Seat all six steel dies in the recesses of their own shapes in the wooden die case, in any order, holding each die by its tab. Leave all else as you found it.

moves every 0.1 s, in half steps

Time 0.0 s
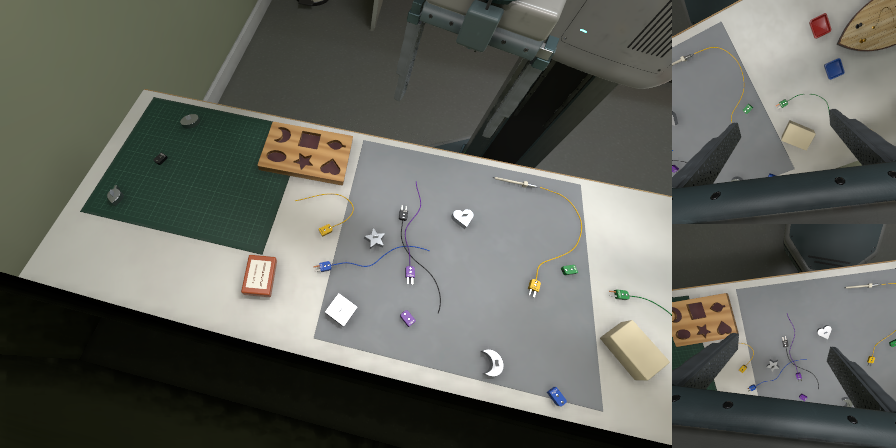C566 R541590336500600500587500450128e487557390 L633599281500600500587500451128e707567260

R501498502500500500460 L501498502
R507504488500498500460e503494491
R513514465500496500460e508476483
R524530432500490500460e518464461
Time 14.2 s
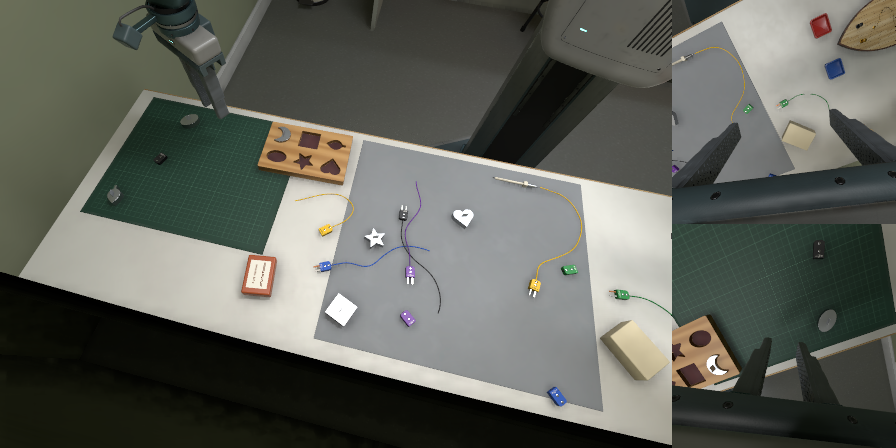C566 R439627374502600500432501573036e483564449 L633599281500600500587500451128e707567260

R379504529501556504500e488502445
R411514522501534504500e490502453
R444520515501518504500e494504466
R471516509
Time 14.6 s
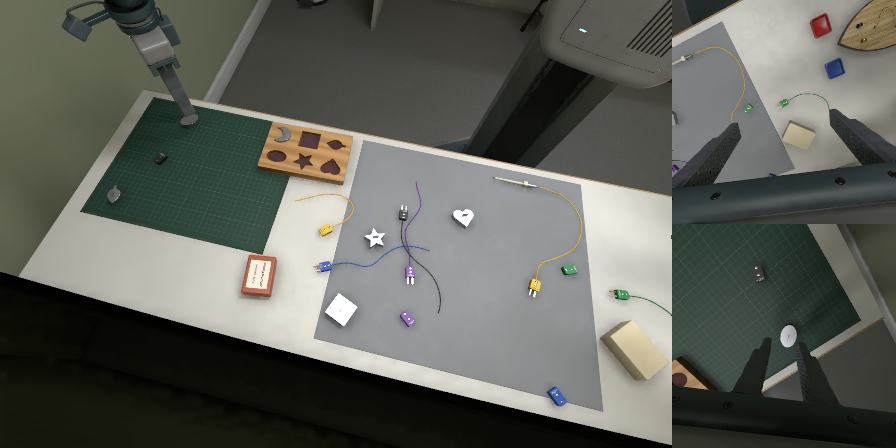C566 R425629378501600500448501585036e482564441 L633599281500600500587500451128e707567260

hold
hold
hold
R502520501500498500500
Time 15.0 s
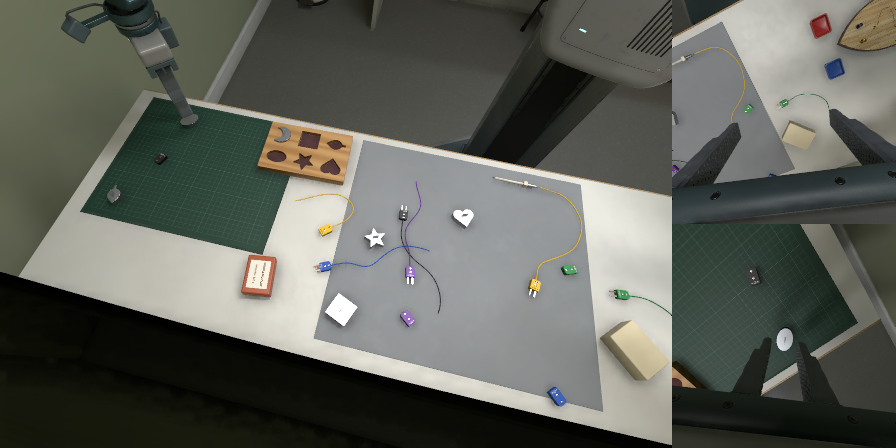C566 R423631378500600500448500586036e481565441 L633599282500600500587500451128e707567260

R501540502
R501548504
R502540501
R502522501
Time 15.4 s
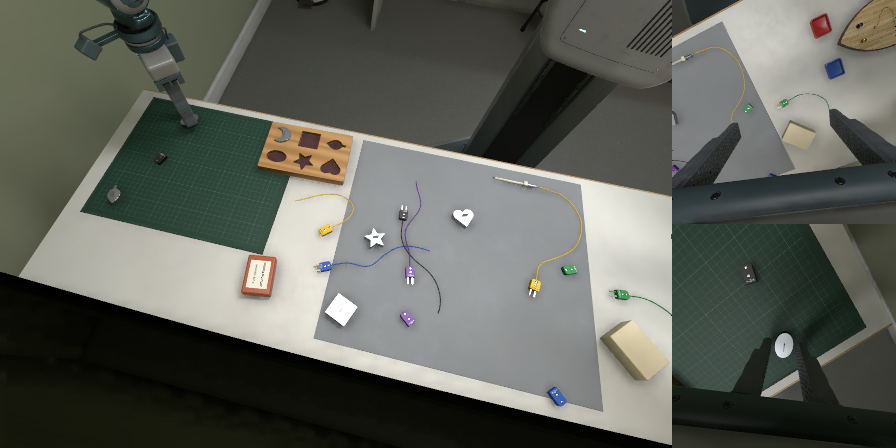C566 R423639378501600500448500585036e481567441 L633599281500600500587500451128e707567260

hold
hold
R502498501501500502464
hold
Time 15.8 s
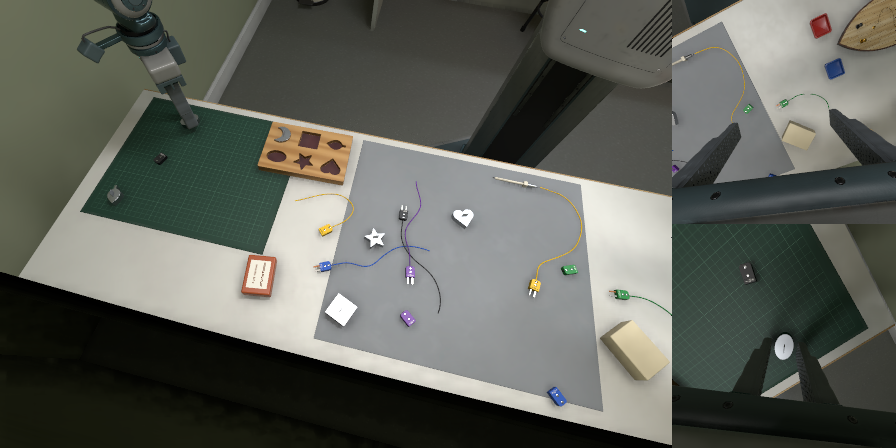C566 R423639378500600500448500585036e482567441 L633599281500600500587500451128e707567260

hold
R502496501500500500500
hold
hold
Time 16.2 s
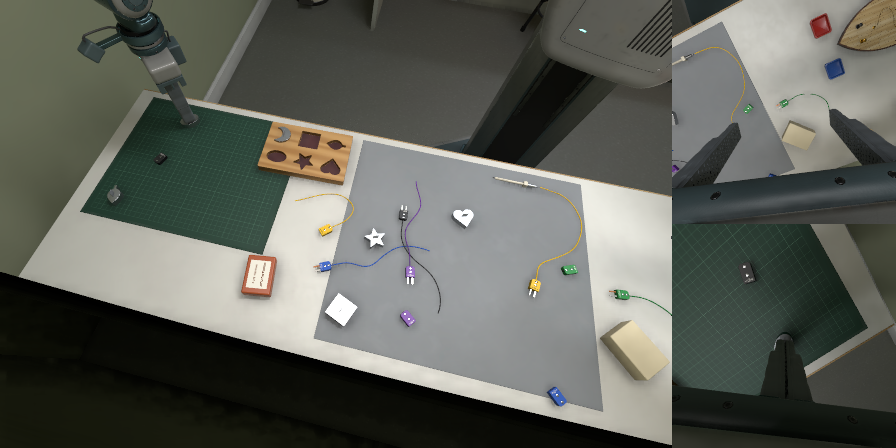C566 R423639379500600500448500585001e482567441 L633599281500600500587500451128e707567260

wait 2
R504494499
R504482499
R502468499
R502452501
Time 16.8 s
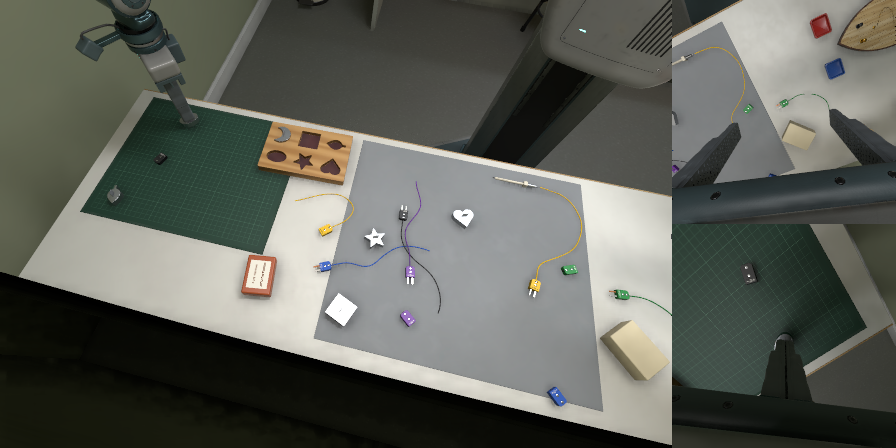C566 R423637378500600500447500585000e482567441 L633599281500600500587500450128e707567260

R502444501
R502456501
R502474501
hold
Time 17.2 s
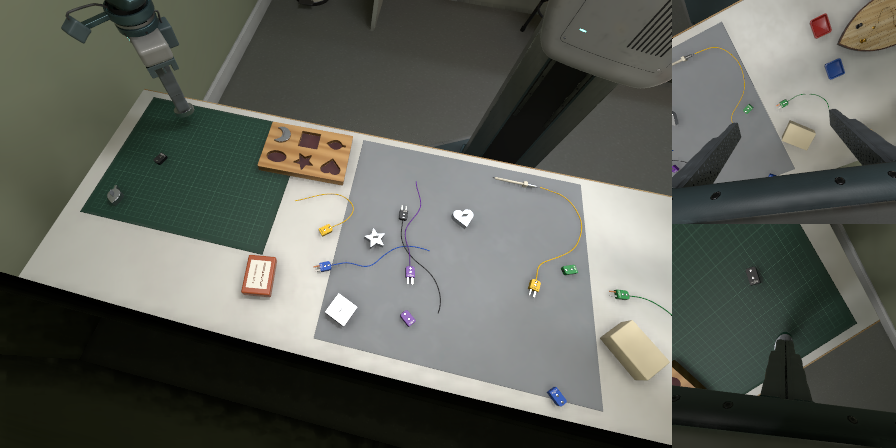C566 R423630379500600500448500585000e481565441 L633599282500600500587500451128e707567260

hold
hold
R520480490500508500500
R544466479500518500500
R578464460500536500500
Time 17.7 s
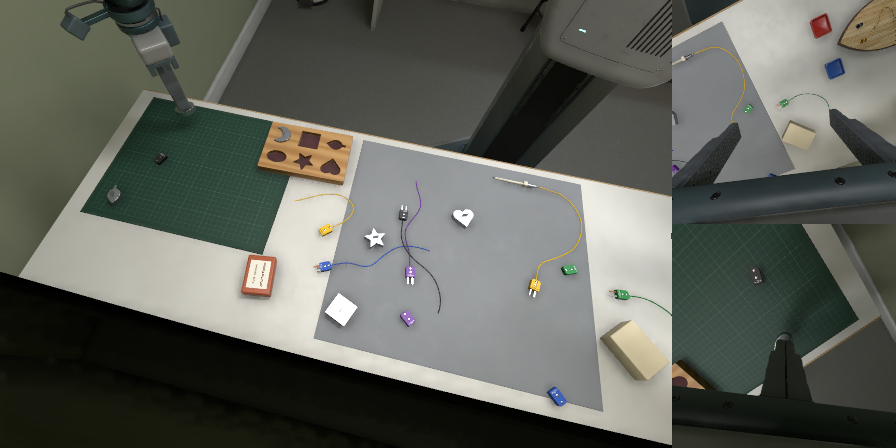C566 R426628377500600500451500587000e482564441 L633599281500600500587500451128e707567260

R609474445500550500500
R630486432500558500500
R641494427500562500500
R645496426499564498500
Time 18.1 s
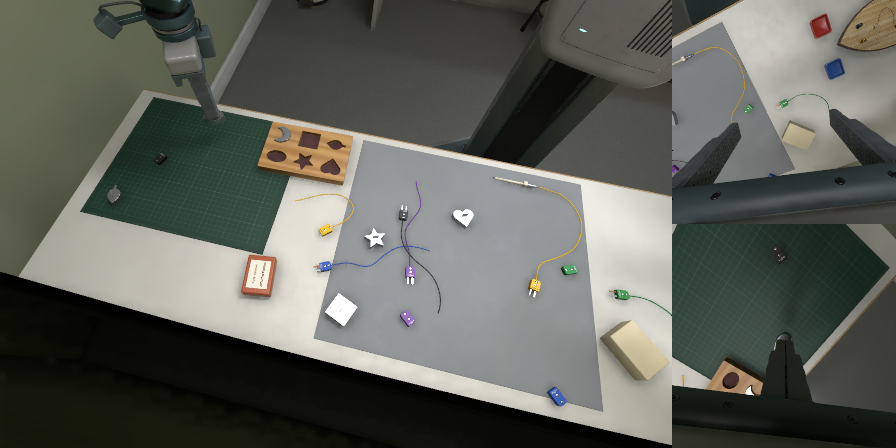C566 R445625367499600500480500598000e482564444 L633599281500600500587500451128e707567260

R644500428499564498500e494498473
R635512433499556498500
R617524443499546498500
R580538462499530498500
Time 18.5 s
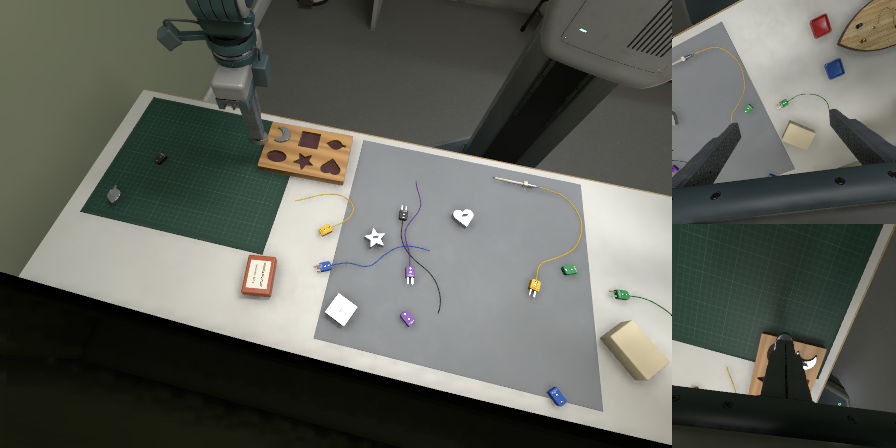C566 R467627356499600500513500599000e481564439 L633599281500600500587500451128e707567260

R546544478
R519534492499506498500
hold
R504504501
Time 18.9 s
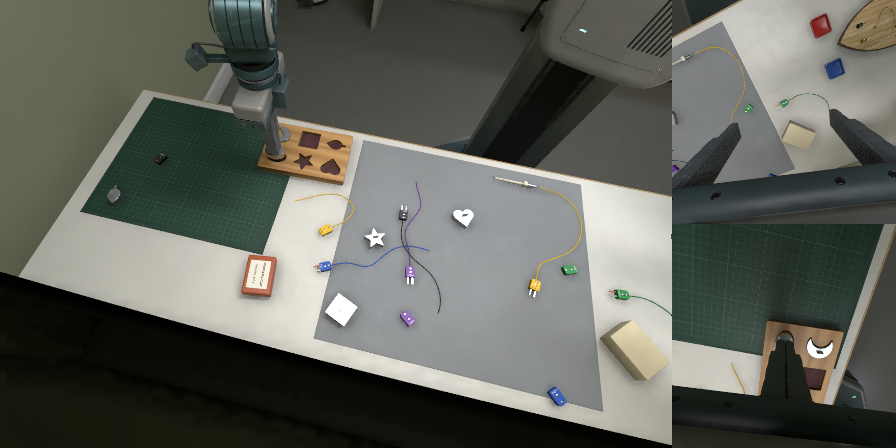C566 R472633353500600500520500598000e481566438 L633599281500600500587500450128e707567260

hold
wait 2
R502498501
R502502501
R502506501
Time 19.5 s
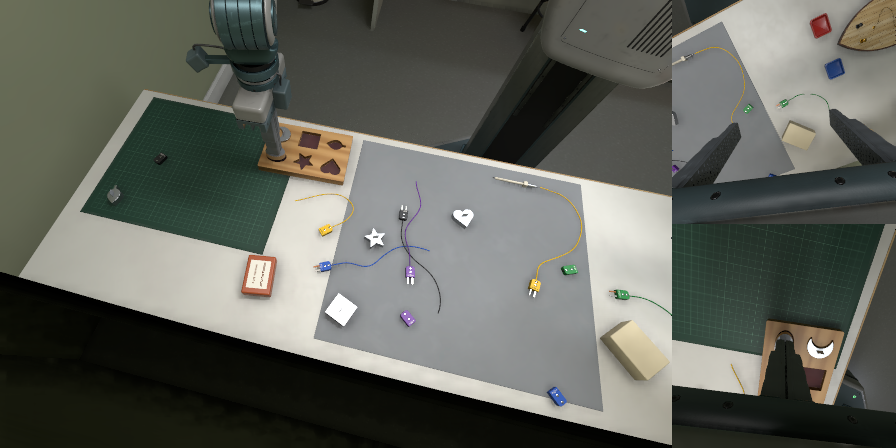C566 R473634353500600500520500598000e481567438 L633599281500600500587500451128e707567260

R502508501
R504510501
R502510501
R502510501
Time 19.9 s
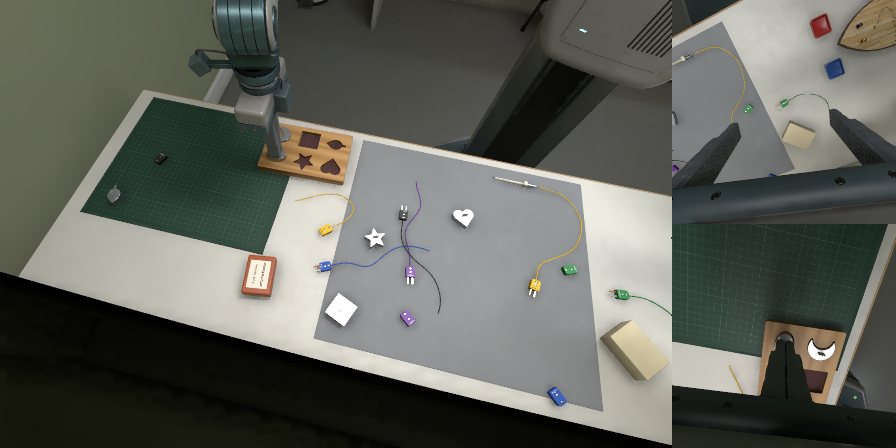C566 R473636353500600500520500598000e481567438 L633599281500600500587500451128e707567260

R502508501
hold
hold
hold
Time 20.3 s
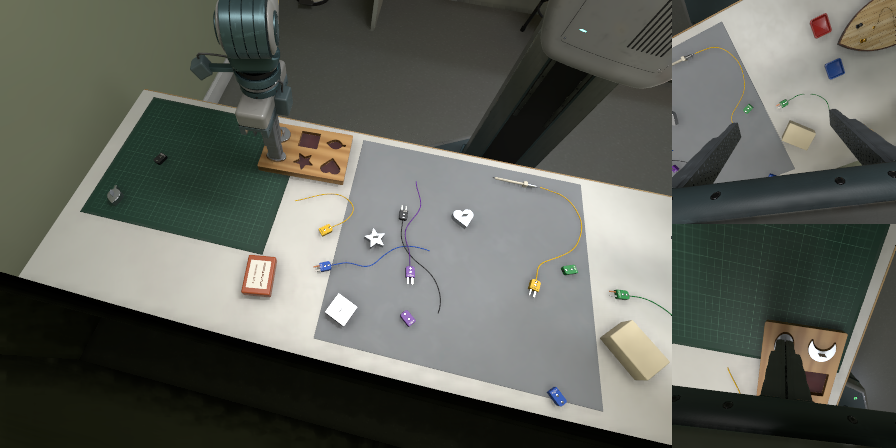C566 R473637353500600500520500598000e481568438 L633599281500600500587500451128e707567260

R502498499500500500536
hold
hold
hold
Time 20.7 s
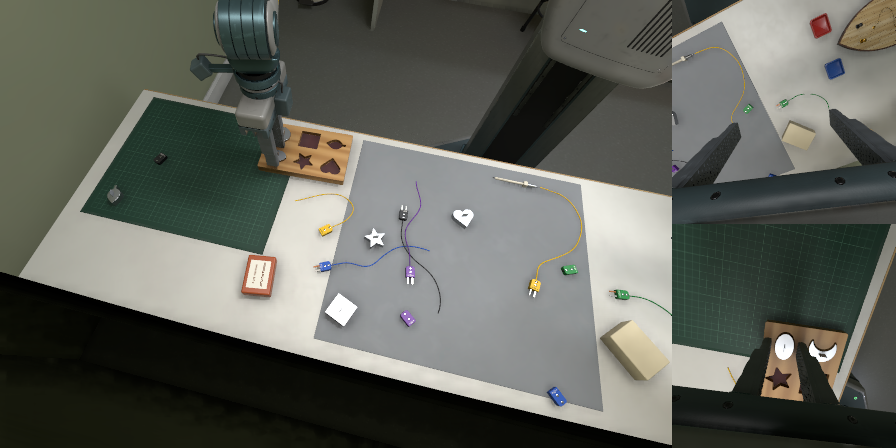C566 R473637353500600500520500598036e481568438 L633599281500600500587500451128e707567260

R502496501
R506478500
R512452499
R545440484500498500500
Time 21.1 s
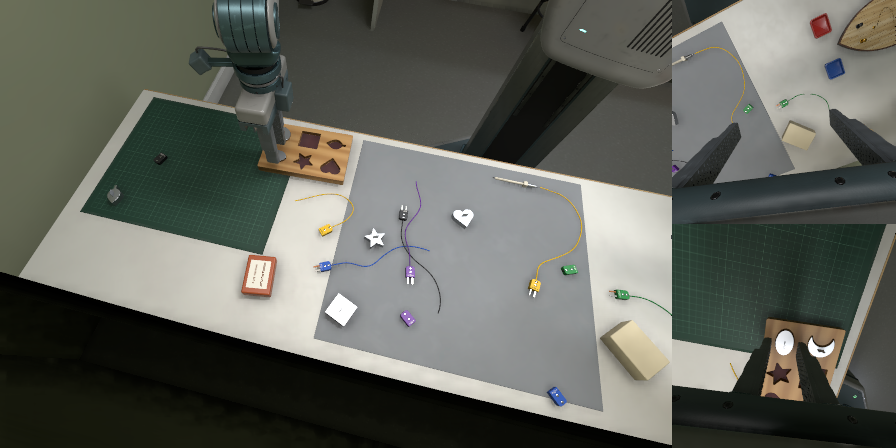C566 R474633353500600500520500598036e481567438 L633599281500600500587500451128e707567260

R590444467500494500500
R628462452500490500500e495490441
R648480444500488500500e495492426
R654492444500486500500
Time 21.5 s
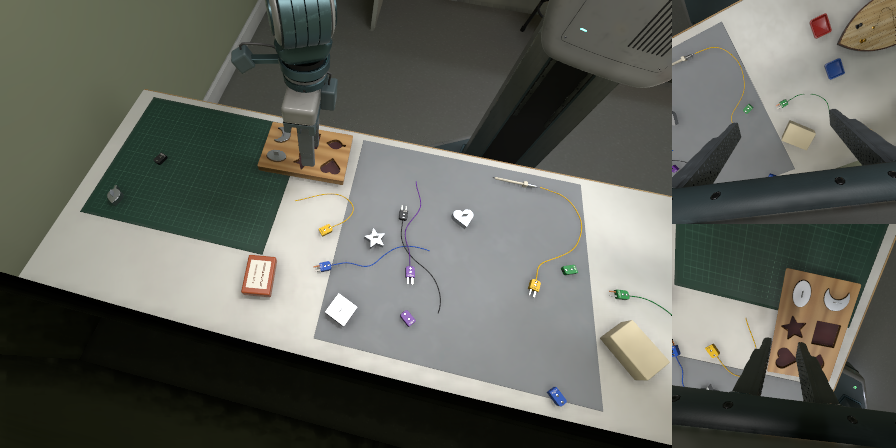C566 R494627345499600500515501599036e480565430 L633599281500600500587500451128e707567260

R659498445502486499500
R659498445501486498500 L502498501
R658496443499486498500
R658498443499486498500e518504372
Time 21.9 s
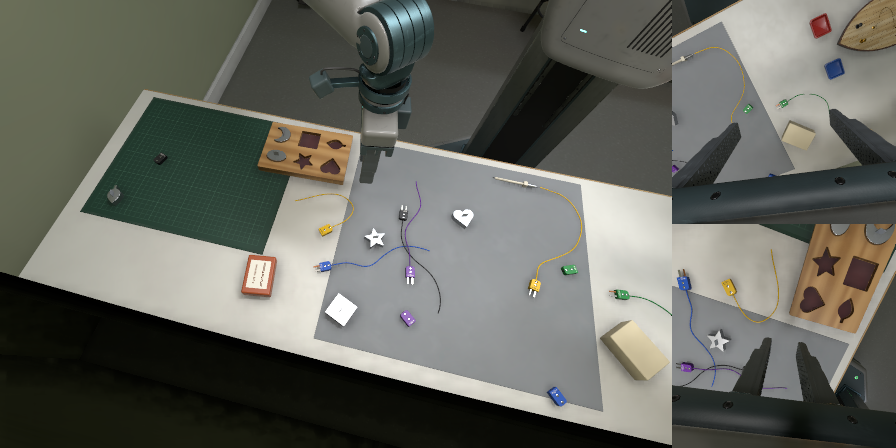C566 R520627335499600500507500600036e481566413 L633599281500600500587500451128e707567260

R658498443499486498500e526500363
R658498443499486498500e540498353
R656498443499486498500e548500352
R649498446499488498500
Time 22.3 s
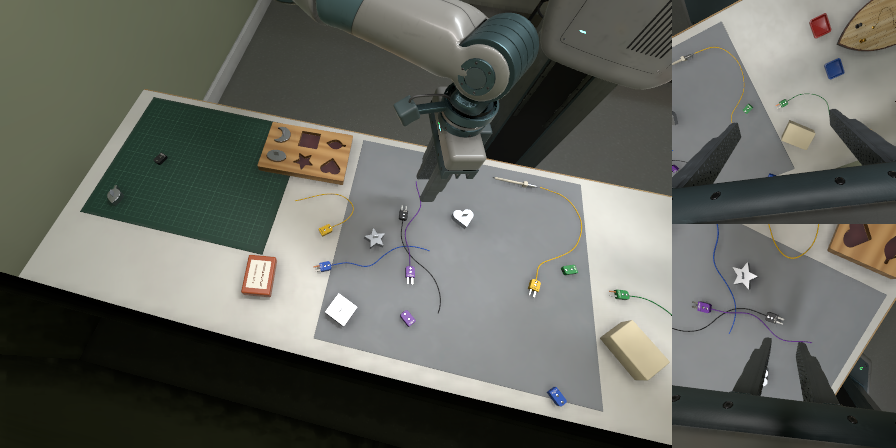C566 R547627325500600500499500600036e487565389 L633599281500600500587500451128e707567260

R640502450499490498500
R611508461
R579516472500496500500
R546518486
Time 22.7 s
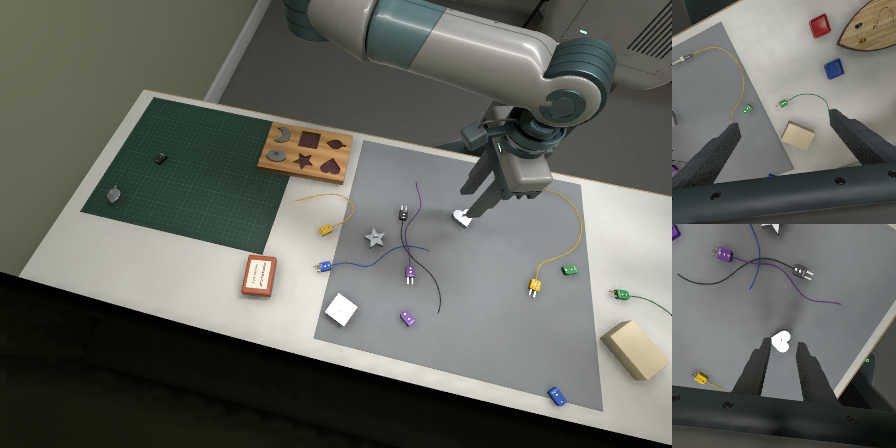C566 R565629319499600500495500600036e496566369 L634599281500600500587500450128e707567260

hold
hold
hold
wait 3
R497500503
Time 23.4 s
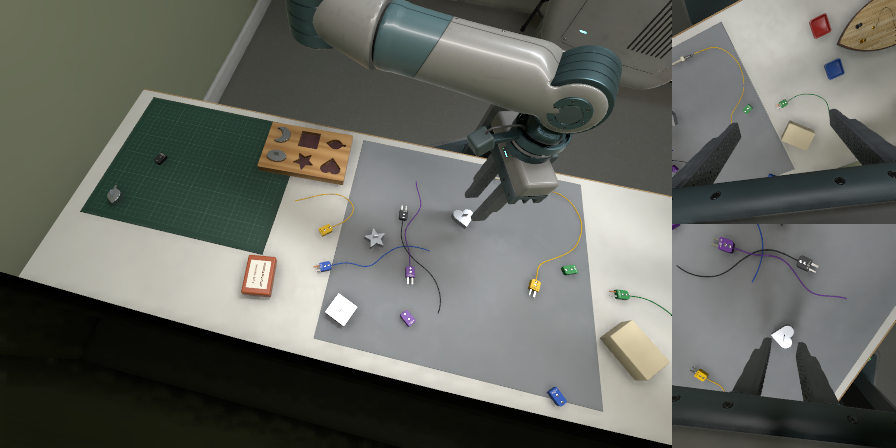C566 R566630318500600500495500600036e498567367 L634599281500600500587500451128e707567260

hold
hold
hold
hold
R498522501
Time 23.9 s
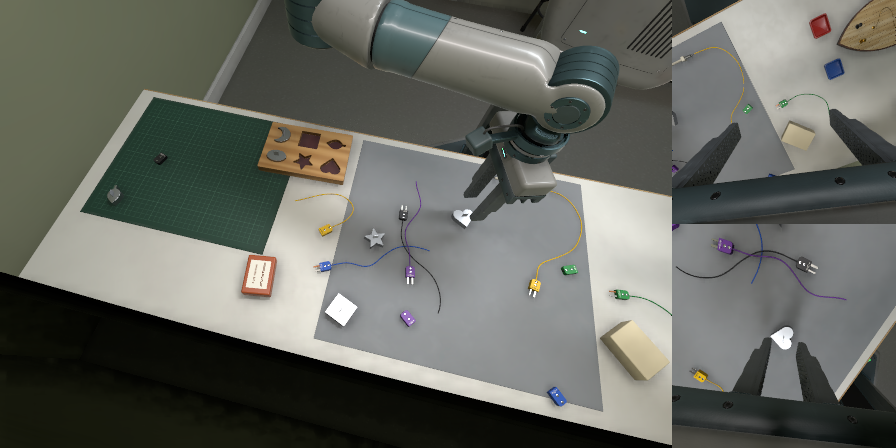C566 R566630318500600500495500600036e498568367 L633599281500600500587500451128e707567260

R496544499
R496552501
R496542501
R499524502
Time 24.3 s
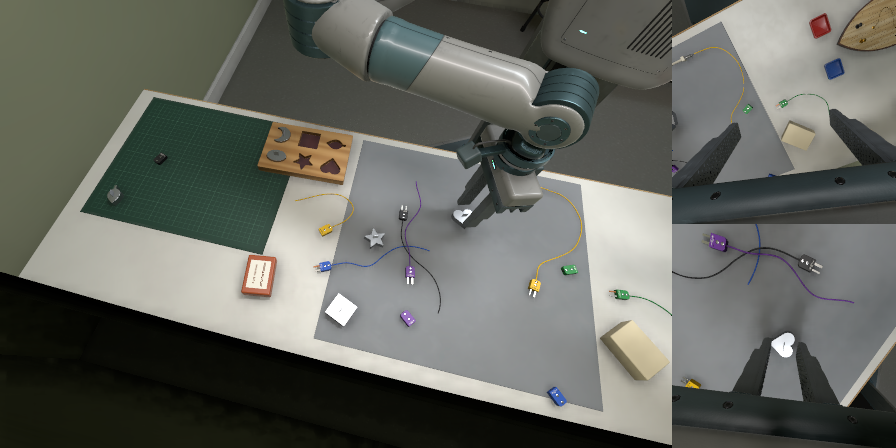C566 R565638318500600500495500600036e497572368 L633599281500600500587500451128e707567260

hold
hold
R501500502500500500464
hold
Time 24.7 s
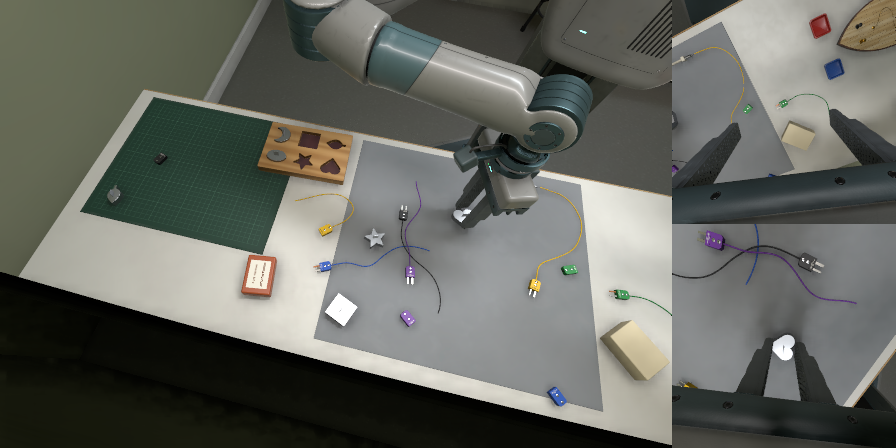C566 R565639318500600500495500600031e497573368 L634599281500600500587500451128e707567260

hold
hold
R501496502
R501484502
R501468502
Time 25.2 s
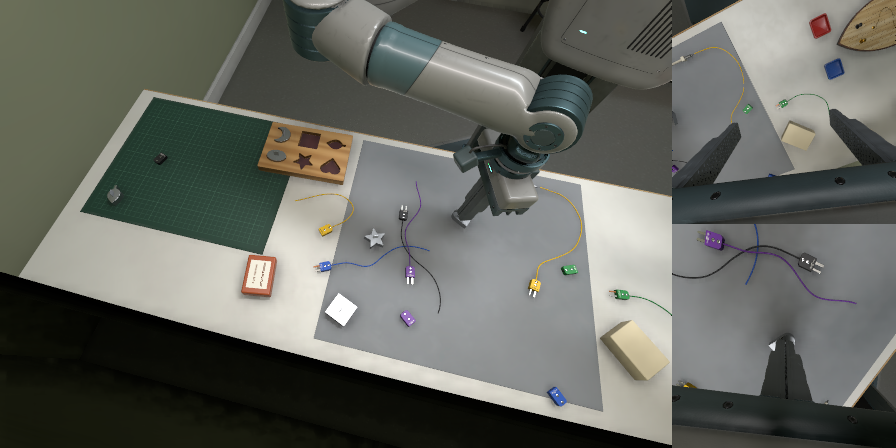C566 R565639318500600500495499600000e497573368 L633599281500600500587500451128e707567260

R501452502
R501446502
R501458502
hold
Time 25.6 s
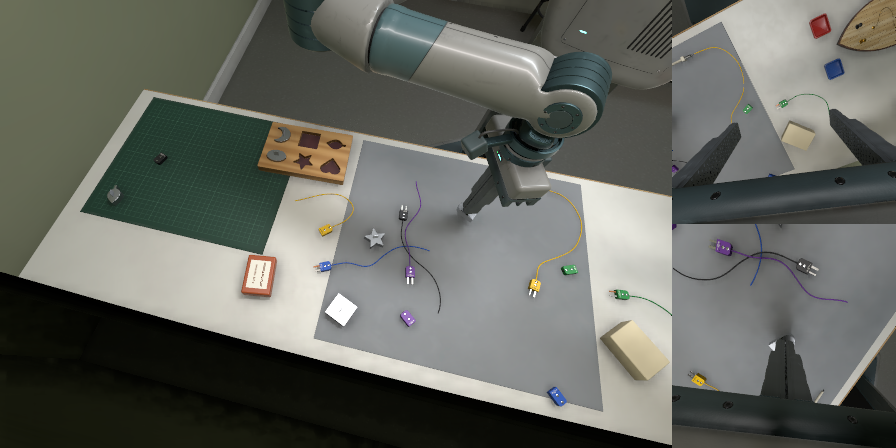C566 R565631318500600500495500600000e497569368 L634599281500600500587500451128e707567260

hold
hold
hold
R486482508500484500500
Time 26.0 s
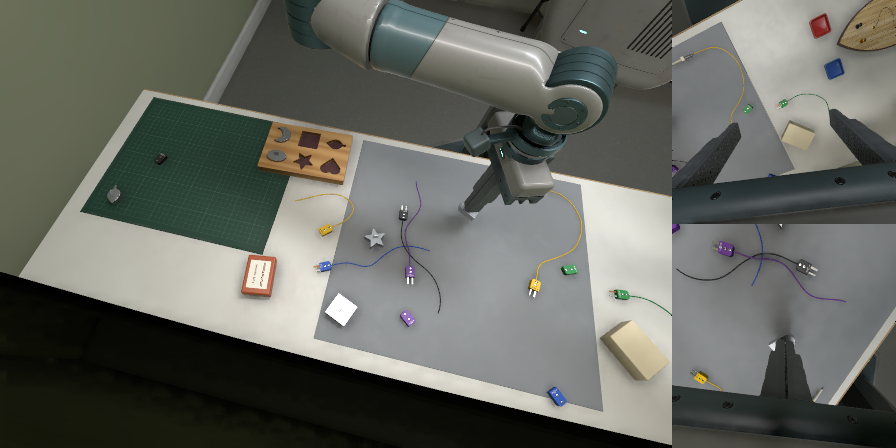C566 R565630318500600500494500600000e497568368 L633599281500600500587500451128e707567260

R469470515500466500500e480480531
R447468526499438498500e470480553
R432476532499416498500e462482570
R425488537500402500500
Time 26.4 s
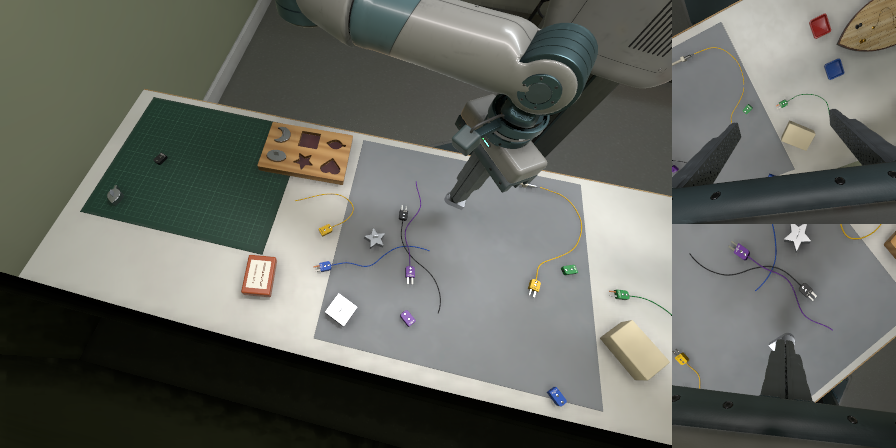C566 R556626322500600500459500591000e493565375 L634599281500600500587500450128e707567260

R422492538498394501500
R422496538500392500500
R422498538500390500500
R422498538500390500500
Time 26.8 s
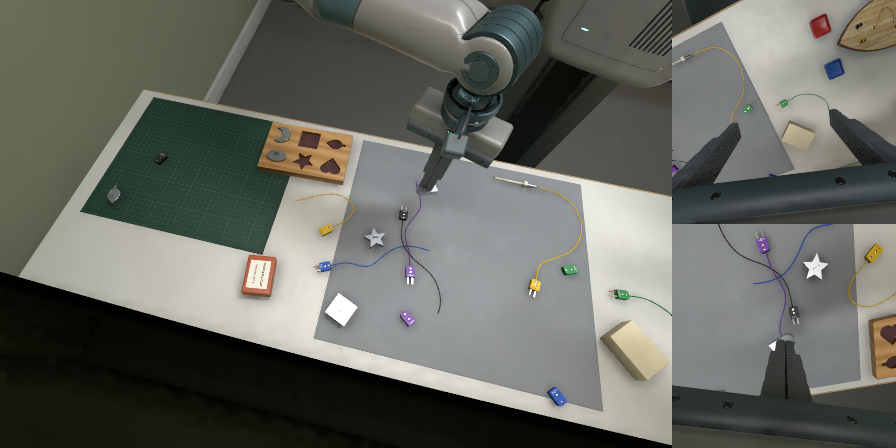C566 R543626328500600500413500549000e487565389 L633599281500600500587500451128e707567260

R422498538500390500500
R420498538500390500500
R422498538501390502500
R422498538499390502500e483498578
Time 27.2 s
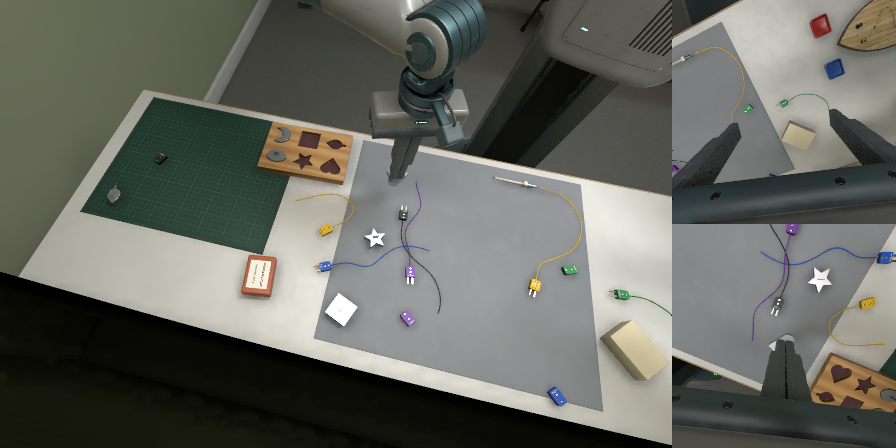C566 R529626334500600500401500487000e483566403 L633599281500600500587500451128e707567260

R422498538498390501500e487496577
R421498536500390500500e489494574
R421496536500390500500
R421498536501390502500
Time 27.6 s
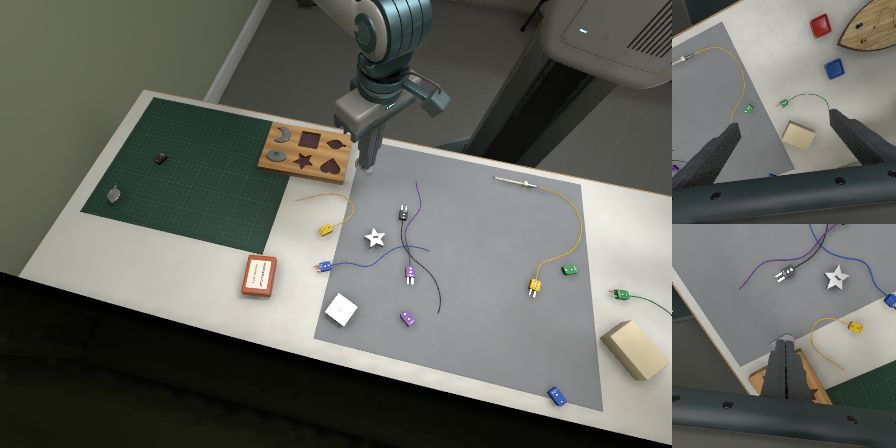C566 R517626339500600500423500436000e481565416 L633599281500600500587500451128e707567260

R423504537501392502500
R425514537501406502500
R434526532500426500500
R452538522500454500500
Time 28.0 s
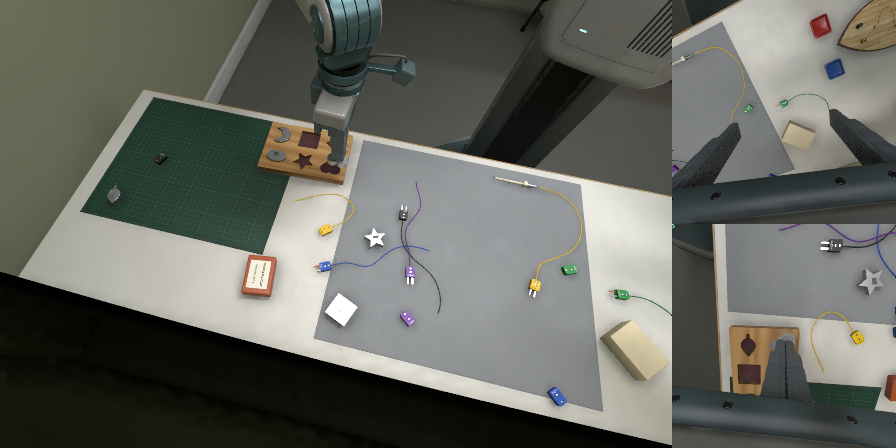C566 R503629345500600500472500404000e480566426 L633599281500600500587500451128e707567260

R475544514500476500500
R492534507
hold
hold
